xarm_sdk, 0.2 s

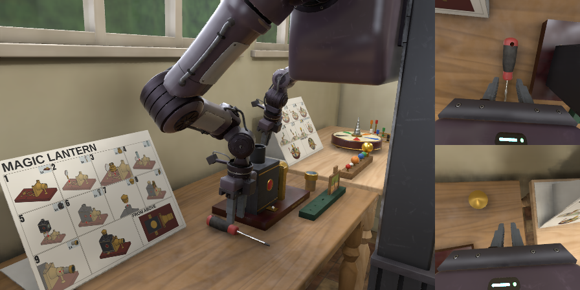R 509 -523 933, 31 -21 -93, -3 -98 21, 14. L 315 -22 857, 5 0 -100, -1 -100 0, 38. Base. Camera -179 750 1292, 57 -78 -25, -81 -59 2
right.set_servo_cartesian([508.8, -523.0, 933.4, 167.5, -18.0, 2.0])
right.set_gripper_position(108)
left.set_servo_cartesian([315.3, -22.5, 857.0, -179.9, -3.1, -0.4])
left.set_gripper_position(292)
base.move(0.0, 0.0, 0.0)

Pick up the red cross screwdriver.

right.set_servo_cartesian([508.8, -522.8, 933.5, 167.4, -18.0, 2.0])
left.set_servo_cartesian([316.2, -21.4, 837.3, -179.8, -3.6, -0.5])
base.move(-0.1, -0.1, 0.0)
